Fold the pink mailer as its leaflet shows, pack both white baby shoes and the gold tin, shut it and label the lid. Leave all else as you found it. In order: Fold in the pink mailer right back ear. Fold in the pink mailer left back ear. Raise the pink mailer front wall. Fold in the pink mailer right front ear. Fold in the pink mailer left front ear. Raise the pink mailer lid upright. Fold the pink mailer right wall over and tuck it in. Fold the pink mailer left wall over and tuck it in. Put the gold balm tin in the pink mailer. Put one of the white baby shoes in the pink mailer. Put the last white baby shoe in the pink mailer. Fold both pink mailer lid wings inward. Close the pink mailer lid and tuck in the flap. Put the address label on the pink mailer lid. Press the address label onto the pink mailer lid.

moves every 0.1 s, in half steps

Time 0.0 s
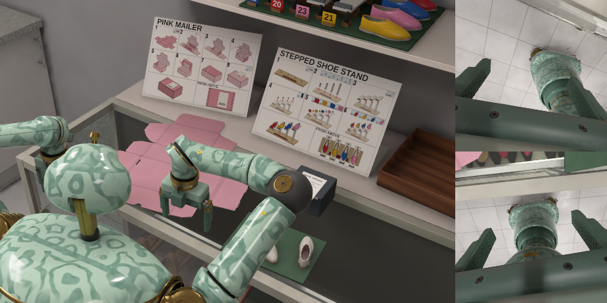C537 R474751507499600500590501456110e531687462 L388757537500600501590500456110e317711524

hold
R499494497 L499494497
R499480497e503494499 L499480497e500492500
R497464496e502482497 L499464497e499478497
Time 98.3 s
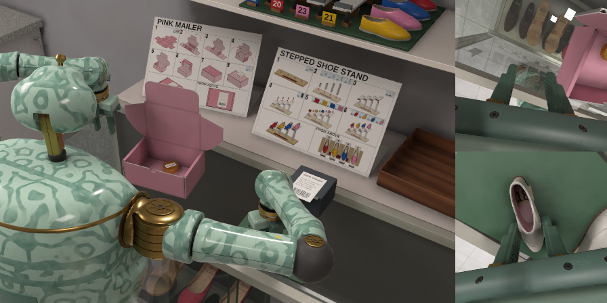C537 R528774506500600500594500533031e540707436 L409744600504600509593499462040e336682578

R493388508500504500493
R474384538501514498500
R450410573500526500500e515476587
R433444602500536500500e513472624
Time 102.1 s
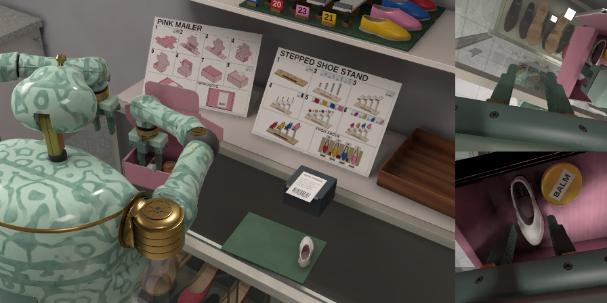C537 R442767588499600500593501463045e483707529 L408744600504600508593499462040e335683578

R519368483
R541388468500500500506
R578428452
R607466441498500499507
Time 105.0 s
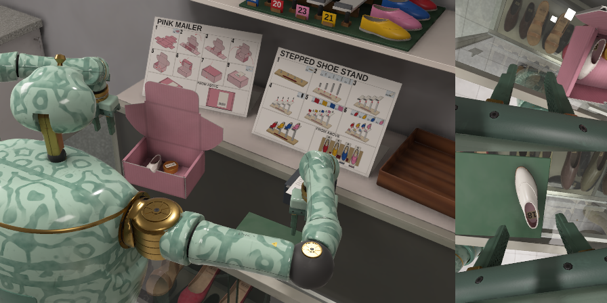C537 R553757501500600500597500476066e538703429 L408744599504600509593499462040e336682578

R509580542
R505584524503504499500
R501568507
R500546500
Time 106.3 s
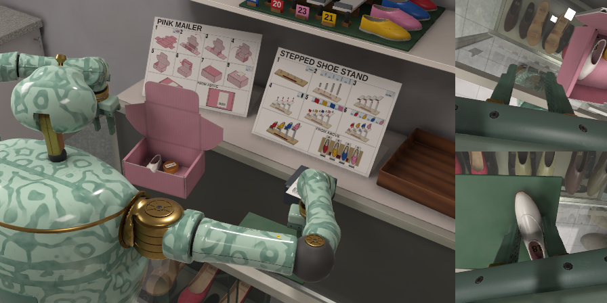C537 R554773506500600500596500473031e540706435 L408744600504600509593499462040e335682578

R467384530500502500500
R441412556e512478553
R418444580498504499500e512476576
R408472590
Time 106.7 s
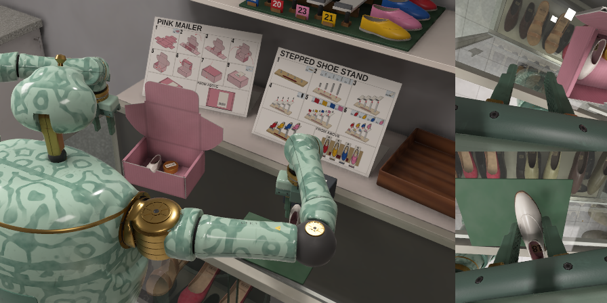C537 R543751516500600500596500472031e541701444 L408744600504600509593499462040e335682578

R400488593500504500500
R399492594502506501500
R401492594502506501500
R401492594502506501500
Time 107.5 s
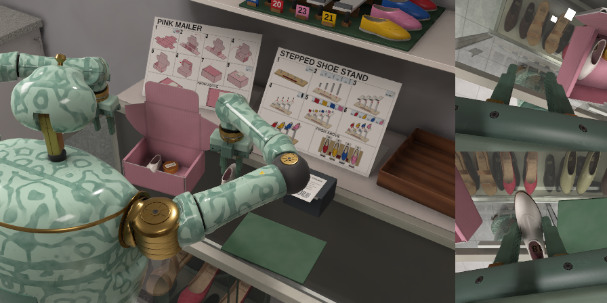C537 R501748555500600499594500465031e532694490 L408744600504600509593499462040e336682578

R394498587502504501500
R390502585
R389508580
R393510573
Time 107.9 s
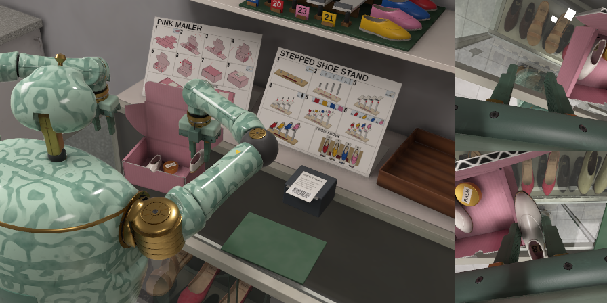C537 R481748571500600499593500463031e515693511 L408744600504600509593499462040e336682578

R413508557
R440506537
R471504518
hold
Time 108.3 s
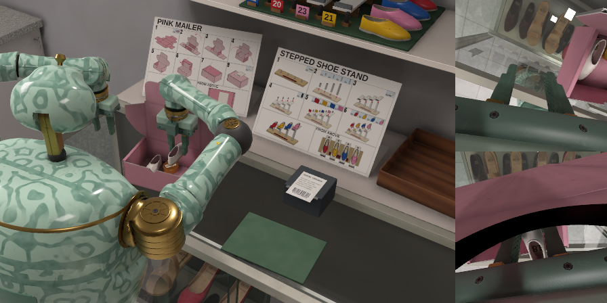C537 R464750581500600499593500463031e503694520 L408744600504600509593499462040e336682578

hold
hold
R502538501
R503578504
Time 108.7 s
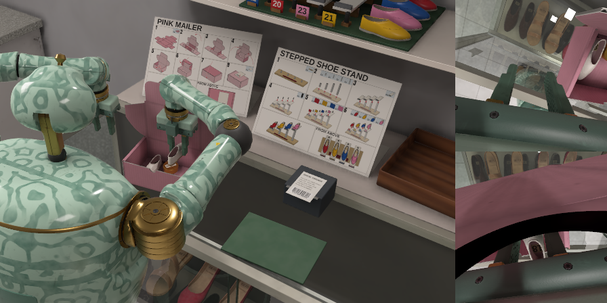C537 R464753582500600500593500463031e503696520 L408744600504600509593499462040e336682578

R503598504
R503592504
R500572500
R499546497
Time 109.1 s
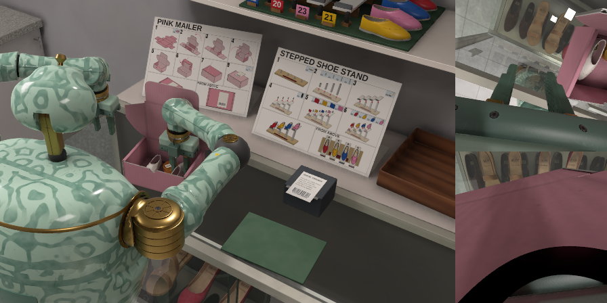C537 R465772583499600499593500463031e502707521 L408744600504600508593499462040e335682578

R499522497
R501506498501500498514
hold
R498498499500500500500
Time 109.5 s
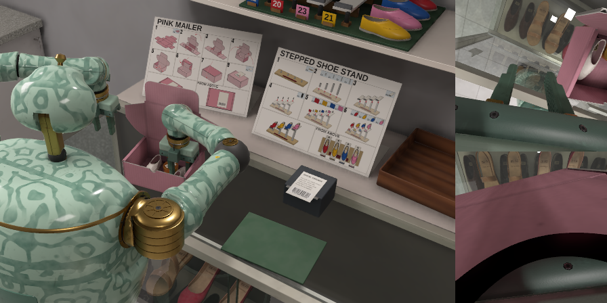C537 R465775582500600500593500463045e502709521 L408744600504600509593499462040e335682578

R498498499
hold
hold
R500446500
R502394497
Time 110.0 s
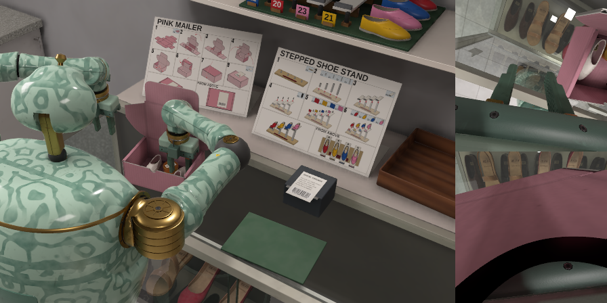C537 R465771583500600500593500463045e502707521 L408744600504600508593499462040e335682578

R512372486
R528390475503500499497
R564426460505500498500
R597468447505500498500
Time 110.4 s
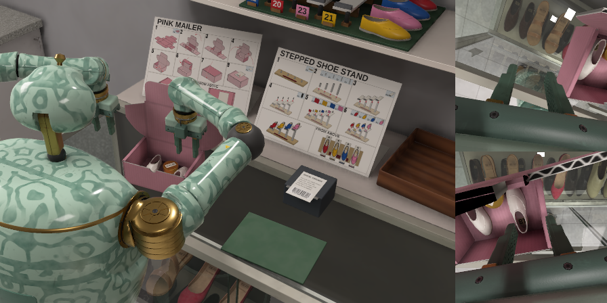C537 R471749578501600503593500463042e510694515 L408744600505600508593499462040e336682578

R616492437506500497500
R612498439506500497500
R587500452505500496500
R557500468502500497497
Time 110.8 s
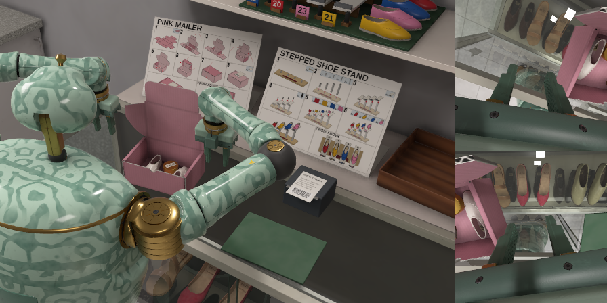C537 R495748566503600508593500464041e527694499 L409744599504600509593499462040e335682578

R528500483
R510500494500500500500
hold
hold
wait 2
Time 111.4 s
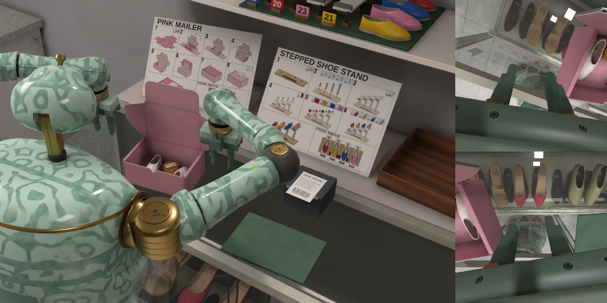C537 R497749565503600508593500464039e529694496 L408744600504600509593499462040e335682578

R499494497 L498494499
R499478497e497476496 L498480499502500501500e499488497
R499460497e494458494 L499462497e498476495
R499452497e491450495 L499452497e501466494
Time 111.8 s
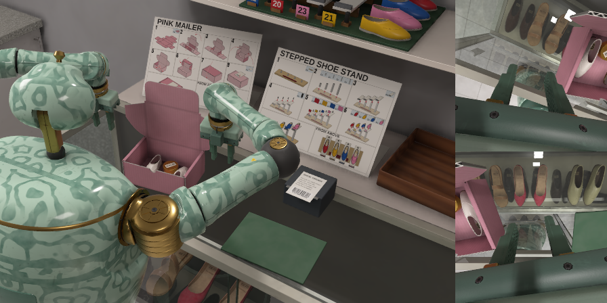C537 R497743564503600508593500464039e528690495 L408739600504599509593500462040e335680578

R499456497e491454495 L499456497e499466493
R500464500e491462495 L500464500e501470494
R500466500e491462495 L500464500e501468494
R500460500e491456495 L500460500e501464494
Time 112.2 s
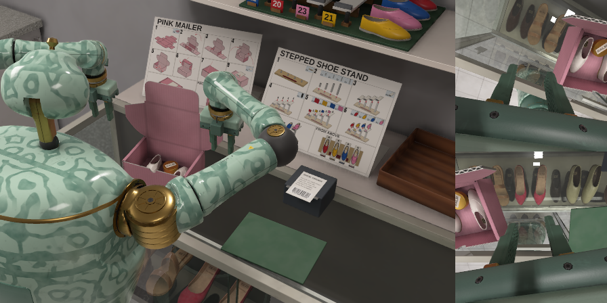C537 R497735565503600508593500463039e526681494 L408730600504599509593500462040e336673576

R500460500e491456495 L498462499e501464494
R500472500e492464498 L498472499e502472497
R500490500 L500490500
hold
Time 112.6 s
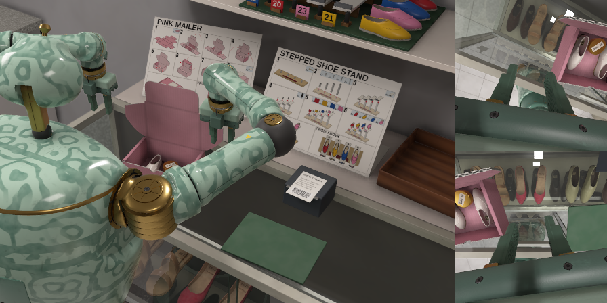C537 R497730564503600508593500464039e524674494 L408726599504600509593500462040e336667575

hold
hold
hold
hold
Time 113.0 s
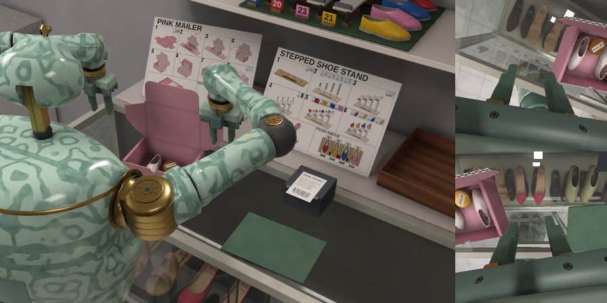C537 R497730565503600508593500464039e525674494 L408726600504599509593500462040e336667575

Le499526506
Le498552508
Le497560510
Le501558507
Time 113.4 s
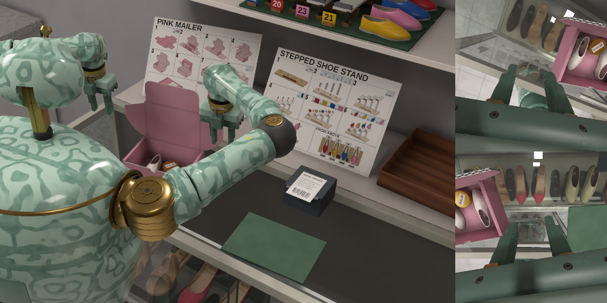C537 R497730564503600508593500464039e525674494 L408726600504599509593500462040e335676577

Le506558506
Le510554503
Le512558502
Le515556502
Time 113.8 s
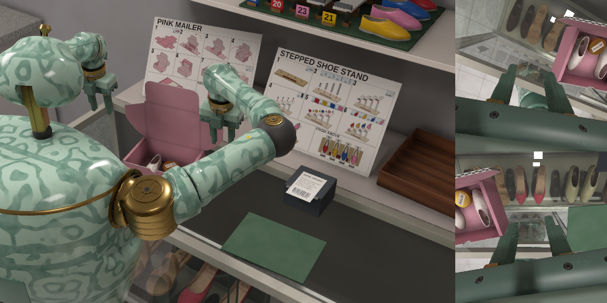C537 R497730564503600508593500464039e525674494 L408726600504599509592499462040e337688578

Le513542501
hold
hold
hold
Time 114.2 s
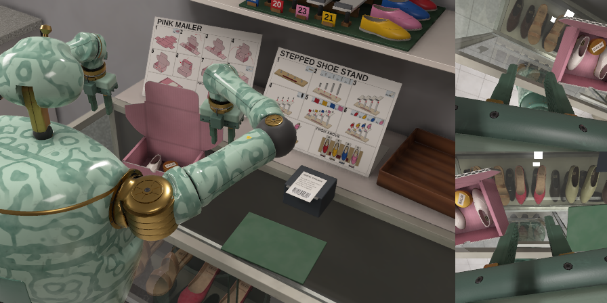C537 R497730564503600508593500464039e525674494 L408726600504599509592499462040e338693578

hold
R506498517502462501500 L504500514498528499500
R513494535503422504500 L509500528496558495500e514532499
R518494542503404504500 L510500535496572491500e520540497
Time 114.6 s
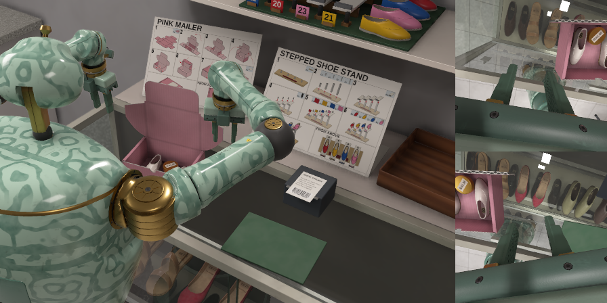C537 R499729569498600509600502498039e524677495 L410726603509599505579497439040e340696578

R519494540503402502500 L510500535498572487500e520538497
R517492539503402502500 L511498534499572486500e521534496
R516492537503402502500 L510500531499570481500e525534496
R517492539503402502500 L512498532499568477500e526532494
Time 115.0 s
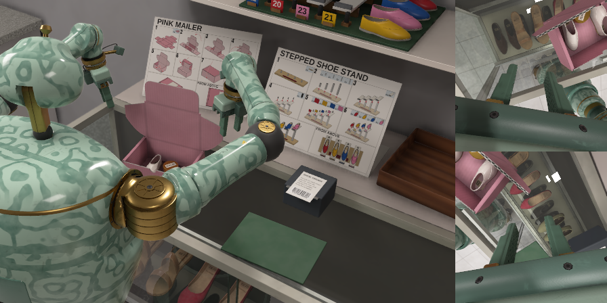C537 R503728578489599508577503564039e520683501 L412726611522598496538488408040e345703577

R518492538503406502500 L511500534501566473500e531530494
R514494528503426502500 L514498533502566469500e535526495
R508496518502450501500 L513498530504564465500
R502498508503476499500 L512496520510566462500
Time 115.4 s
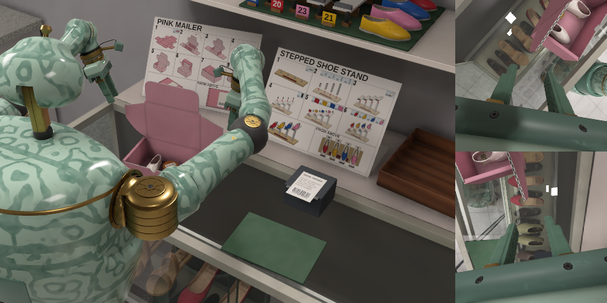C537 R505727583485599503538503592039e511684510 L415725618539590483487487402040e352708576

R501496503 L508496514517562461500e511512497
R501498498501500498500 L506496506512540475500
hold
L500496500503502499500
